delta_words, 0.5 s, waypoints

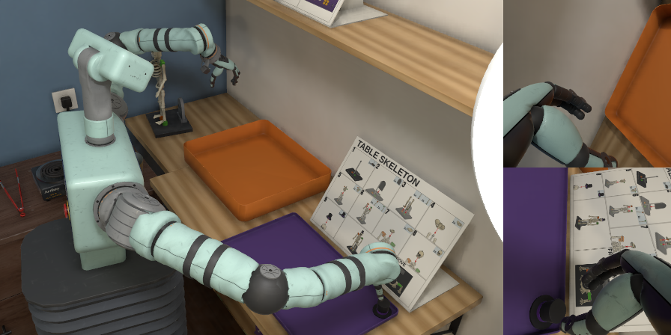R 333 968 881, 25 97 -4, 15 0 99, 47, tips 13 10 105, 17 69 105, 4 69 105. L -79 734 1530, -15 95 27, -92 -3 -40, 60, tips 13 -3 105, 18 -76 106, 4 -76 106. Base. Camera 1059, 1 57 82, 100 -2 0

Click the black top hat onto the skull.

R near 1 tipaway 0 open 1t500500500i500500500 L right 52 down 40 near 44 tipaway 0 open 1t500500500i500500500m500500500 B500500500
